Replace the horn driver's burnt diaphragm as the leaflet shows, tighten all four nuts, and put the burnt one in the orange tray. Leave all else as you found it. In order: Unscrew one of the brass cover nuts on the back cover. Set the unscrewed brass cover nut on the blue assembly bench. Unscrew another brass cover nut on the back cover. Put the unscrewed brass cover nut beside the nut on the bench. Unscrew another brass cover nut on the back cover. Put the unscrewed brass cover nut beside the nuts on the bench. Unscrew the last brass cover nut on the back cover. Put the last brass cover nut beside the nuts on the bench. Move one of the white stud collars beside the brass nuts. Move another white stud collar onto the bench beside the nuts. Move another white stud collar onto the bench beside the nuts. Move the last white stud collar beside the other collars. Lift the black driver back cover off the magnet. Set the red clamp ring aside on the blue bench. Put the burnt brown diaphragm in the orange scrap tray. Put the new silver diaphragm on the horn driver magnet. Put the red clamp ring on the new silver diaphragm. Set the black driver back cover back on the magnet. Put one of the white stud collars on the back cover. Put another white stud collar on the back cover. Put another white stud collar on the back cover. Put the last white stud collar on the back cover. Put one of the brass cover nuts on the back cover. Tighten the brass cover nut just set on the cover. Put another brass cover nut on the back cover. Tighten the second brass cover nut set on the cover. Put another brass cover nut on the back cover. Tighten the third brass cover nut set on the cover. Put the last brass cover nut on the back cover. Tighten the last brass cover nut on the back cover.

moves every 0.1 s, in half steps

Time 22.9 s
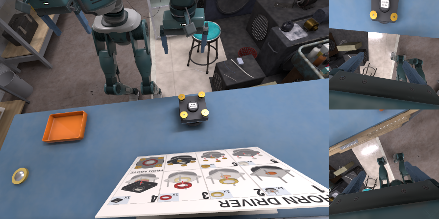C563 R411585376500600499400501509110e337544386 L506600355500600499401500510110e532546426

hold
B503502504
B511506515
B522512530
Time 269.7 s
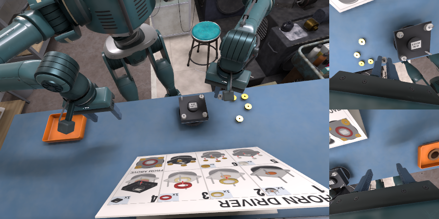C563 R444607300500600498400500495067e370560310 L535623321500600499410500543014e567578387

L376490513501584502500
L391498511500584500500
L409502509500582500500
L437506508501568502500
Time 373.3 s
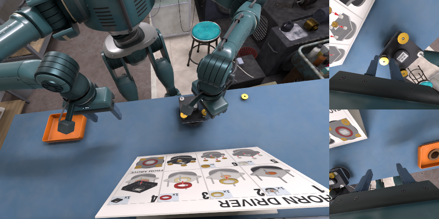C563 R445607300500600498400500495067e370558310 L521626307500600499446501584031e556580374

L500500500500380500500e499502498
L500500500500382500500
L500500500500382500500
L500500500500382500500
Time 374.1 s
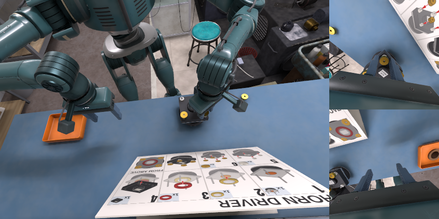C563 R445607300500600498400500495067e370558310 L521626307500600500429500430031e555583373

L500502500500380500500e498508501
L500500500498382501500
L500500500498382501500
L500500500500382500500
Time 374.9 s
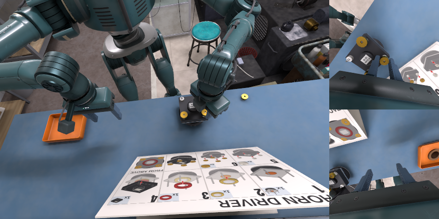C563 R445607300500600498400500495067e370558310 L521626307500600499558499419024e554587374

hold
hold
L500500500500518500500
L500500500500560500500
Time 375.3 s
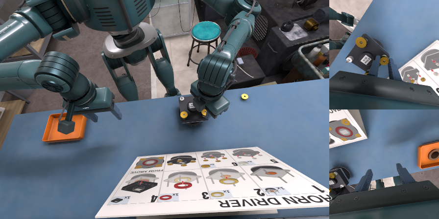C563 R445607300500600498400500495067e370558310 L521626307500600499549499413024e554587373

L500500500500596500500
L500500500500610500500
L500500500500612500500e506484501
L500500500500612500500
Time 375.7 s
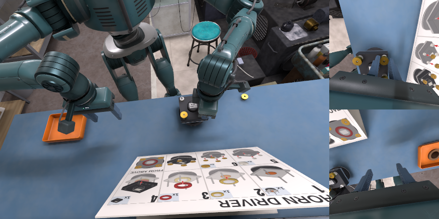C563 R444607300500600498400500495067e370559310 L521626307500600499470499405024e555585374

L500500500500614500500
L500500500500614500500
L500500500500614500500
L500500500500612500500e503486500
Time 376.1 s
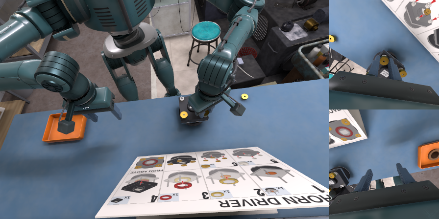C563 R445607300500600498400500495067e370559310 L521626307500600499408499460024e555583374

L500500500500612500500
L500500500500612500500
L500500500500612500500
L500500500500614500500
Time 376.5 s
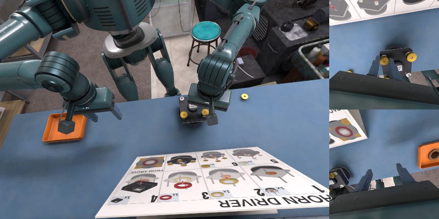C563 R445607300500600498400500495067e370558310 L521626307500600499409500541024e556581374

L500500500500614500500e503488500
L500500500500612500500
L500500500500612500500
L500500500500614500500
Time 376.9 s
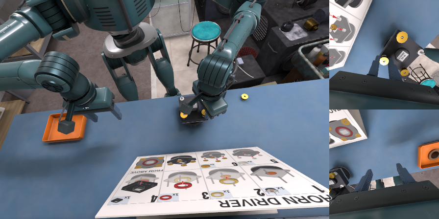C563 R445607300500600498400500495067e370558310 L522626307500600499471501596024e556580374

L500500500500614500500
L498500501500612500500e502488499
L498500501500614500500
L498500501500614500500
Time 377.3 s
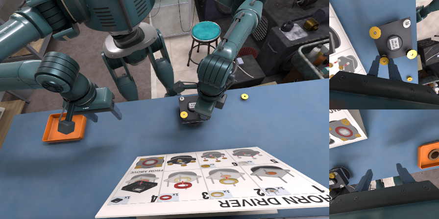C563 R445607300500600498400500495067e370559310 L522626307500600499543501590024e556578374

L498500501500612500500
L498500501500612500500
L498500501500614500500
L498500501500614500500e500490497
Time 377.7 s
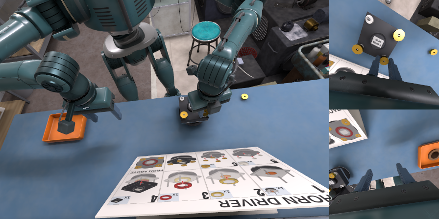C563 R445607300500600498400500495067e370558310 L521626307500600499598500518024e556578374

L500500500500596500500
L500500500500552500500
hold
L500500500500502500500
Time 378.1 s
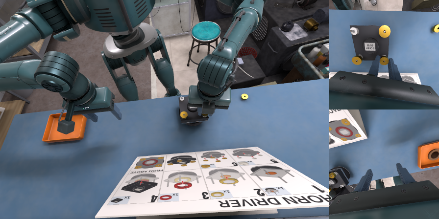C563 R444607300500600498400500495067e370559310 L521626307500600499599500484024e557577374

hold
L500500500500500500510
L500500500500500500507
hold
hold
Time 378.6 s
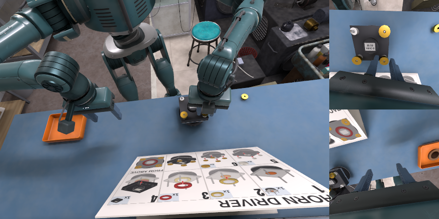C563 R445607300500600498400500495067e370559310 L521626307500600499599500484031e557577374

L500500500500482500500
L500500500500440500500
L498500501500404500500
L500500500500390500500e499498498
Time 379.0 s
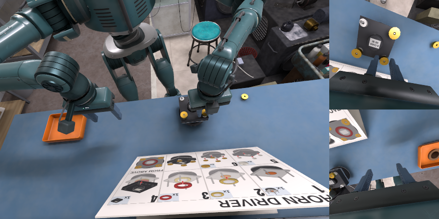C563 R445607300500600498400500495067e370559310 L521626307500600499597501524031e557578374

L500500500500386500500
L500500500500386500500
L500500500500388500500
L500500500500388500500
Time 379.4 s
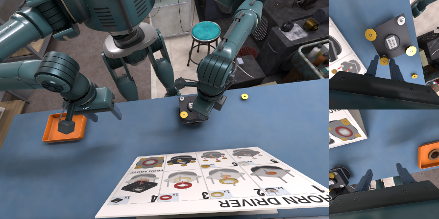C563 R445607300500600498400500495067e370559310 L521626307500600499547501588031e556578374

L500500500500388500500
L500500500500388500500e500498500
L500500500500388500500
L500500500500386500500
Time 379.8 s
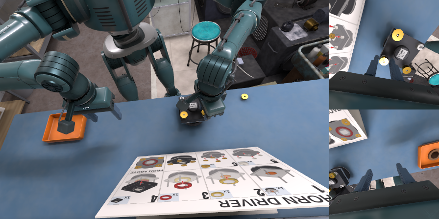C563 R445607300500600498400500495067e370558310 L521626307500600499465501594031e556579374

L500500500500388500500
L500500500500388500500
L500500500500388500500
L500500500500388500500e499502498
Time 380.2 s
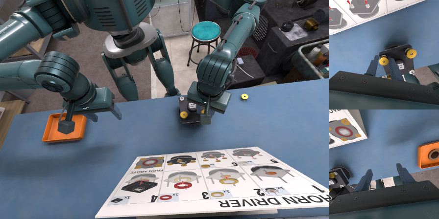C563 R445607300500600498400500495067e370558310 L521626307500600499407500536031e556581374

L500500500500386500500
L501500502500386500500
L500500500500388500500
L500500500500388500500
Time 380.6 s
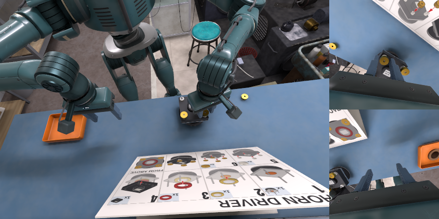C563 R445607300500600498400500495067e370559310 L521626307500600500411500454031e555583373

L500500500498388501500e500504500
L500500500500388500500
L500500500500398500500
L498502501500422500500
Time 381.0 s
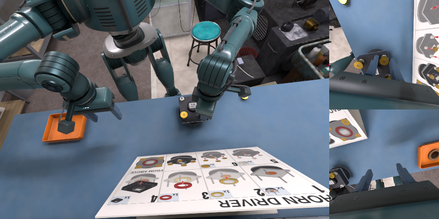C563 R445607300500600498400500495067e370559310 L521626307500600500472500404031e555585373

L500500500500450500482
L500500500500478500500
hold
L500500500500500500500
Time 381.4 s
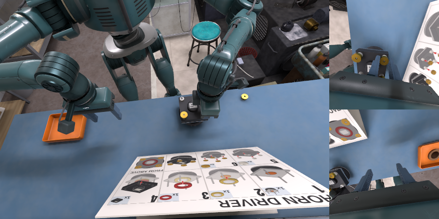C563 R445607300500600498400500495067e370559310 L521626307500600500495500400024e555585373

L500500500500518500500
L500500500500564500500
L500500500500602500500e504488502
L500500500500614500500
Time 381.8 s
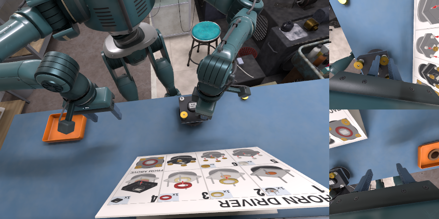C563 R445607300500600498400500495067e370558310 L521626307500600500464500407023e555584374

L500500500500616500500
L500500500500618500500
L500500500500618500500e505488503
L500500500500618500500
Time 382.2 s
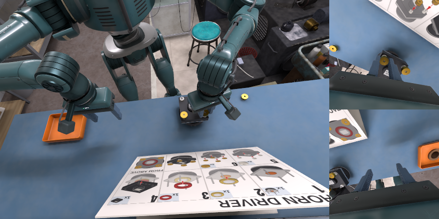C563 R445607300500600498400500495067e370558310 L521626307500600499402500478023e556582374

L500500500500618500500
L500500500500618500500
L500500500500616500500e502488499
L500500500500618500500
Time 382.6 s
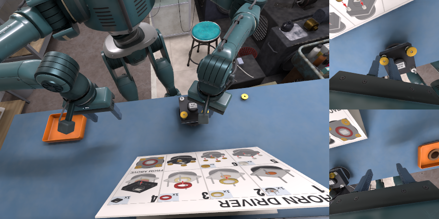C563 R445607300500600498400500495067e370558310 L522626307500600499421501561023e556580374

L500500500500618500500
L500500500500618500500
L500500500500606500500
L500500500500584500500
